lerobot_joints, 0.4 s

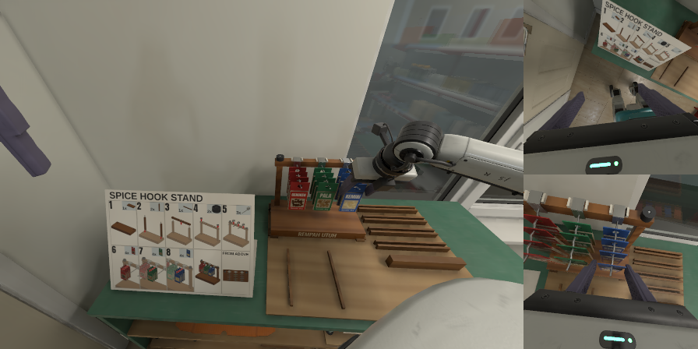R joints 99 105 -96 129 -114 78 59, 378 -511 1007, 41 -26 -87, -54 -84 0, 67. L joints 149 25 -119 81 141 -101 47, 414 150 1279, 0 0 -100, 0 -100 0, 128. Torso joints 400. Base. Head -30 36. Camera 146 -44 1385, 70 -41 -59, -50 -87 0
{"right_j1.pos": 99.1, "right_j2.pos": 104.9, "right_j3.pos": -95.7, "right_j4.pos": 128.8, "right_j5.pos": -114.4, "right_j6.pos": 78.1, "right_j7.pos": 58.5, "right_grip.pos": 52, "left_j1.pos": 149.1, "left_j2.pos": 25.0, "left_j3.pos": -118.9, "left_j4.pos": 81.4, "left_j5.pos": 140.6, "left_j6.pos": -100.7, "left_j7.pos": 47.2, "left_grip.pos": 100, "t1.pos": 399.7, "forward.pos": 0.0, "left.pos": 0.0, "turn_left.pos": 0.0, "pan.pos": -30.1, "tilt.pos": 36.0}

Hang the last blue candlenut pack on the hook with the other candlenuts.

{"right_j1.pos": 106.6, "right_j2.pos": 107.8, "right_j3.pos": -87.3, "right_j4.pos": 131.9, "right_j5.pos": -105.5, "right_j6.pos": 90.7, "right_j7.pos": 54.3, "right_grip.pos": 52, "left_j1.pos": 149.1, "left_j2.pos": 25.0, "left_j3.pos": -118.9, "left_j4.pos": 81.5, "left_j5.pos": 140.6, "left_j6.pos": -100.6, "left_j7.pos": 47.3, "left_grip.pos": 100, "t1.pos": 400.5, "forward.pos": -0.2, "left.pos": 0.0, "turn_left.pos": 0.0, "pan.pos": -29.9, "tilt.pos": 36.0}
